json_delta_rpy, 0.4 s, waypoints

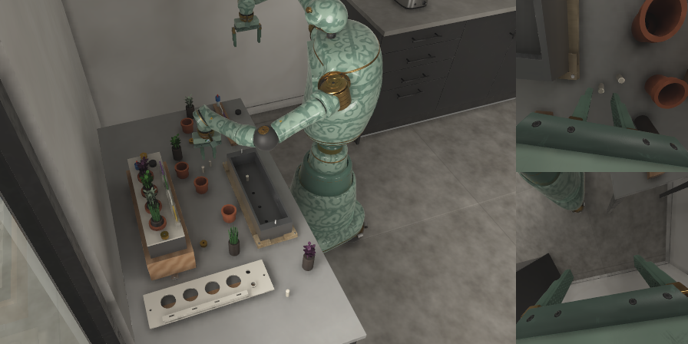R 398 -386 223, 0 0 -100, 95 30 0, 110. L 552 241 64, -1 2 -100, 98 20 -1, 34. Base. Camera 353 1646 1438, 0 -69 -72, -100 0 0

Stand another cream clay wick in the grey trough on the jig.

{"right": {"position": {"x": -0.1, "y": 0.0, "z": -0.1}}, "left": {"position": {"x": -0.8, "y": -1.8, "z": -35.1}, "rotation": {"roll": 0.0, "pitch": -0.2, "yaw": 0.1}}, "base": {"forward": 0.1, "left": -0.1, "turn_left": 0.0}}
